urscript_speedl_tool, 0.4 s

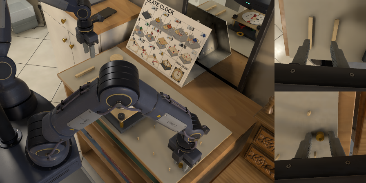R 168 890 501, 0 100 0, 66 0 -76, 32. L -216 772 1008, 1 100 0, 65 0 -76, 40. Base. Camera 914, 1 71 70, 100 -1 0

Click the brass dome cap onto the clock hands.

speedl(in_tool([0.001, 0.000, 0.002, 0.00, 0.00, 0.00]), a=5) # right
rq_move(255) # right
speedl(in_tool([0.000, 0.000, 0.000, 0.00, 0.00, 0.00]), a=5) # left
rq_move(163) # left
set_base([0.000, 0.000, 0.000])
